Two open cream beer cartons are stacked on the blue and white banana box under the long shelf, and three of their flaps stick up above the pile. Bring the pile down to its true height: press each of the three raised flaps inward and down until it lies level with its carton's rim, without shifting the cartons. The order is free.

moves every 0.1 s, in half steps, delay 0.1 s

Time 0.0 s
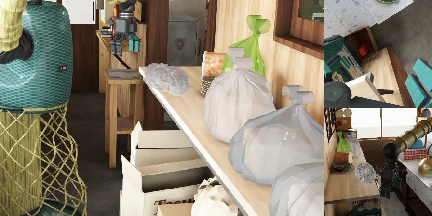C515 R465596802500600500554500584112e378512724

hold
R493502488504506499500
R483504466509518497500
R474506446514526496500
R471508437516530496500
R475510436516532496500
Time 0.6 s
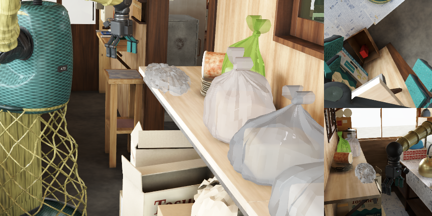C515 R460598791504600509568491573112e365517714

R478514435516532496500
R480516435516530494500
R480516434518530495500
R483518432518532497500
R486520433516532496500
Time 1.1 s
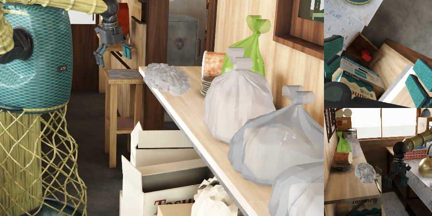C515 R454602773513596523586478546112e344530701

R492522435516532496500
R494522436516532496500e436540477
R497522432516530494500
R499524433516530494500
R503526434516532496500
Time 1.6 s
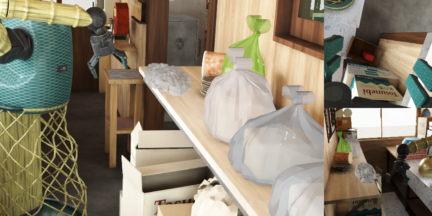C515 R453609754525591533594468515112e327543694

R507524433516532496500
R511524434516532494500
R515524436516532494500
R515526436516532496500
R517526436516532496500
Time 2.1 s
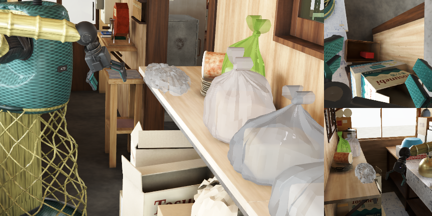C515 R455615738538585537592465484112e318553691

R521526437514532494500
R521526435514532494500
R521526437516532494500
R523524438516532494500
R523526438516532494500
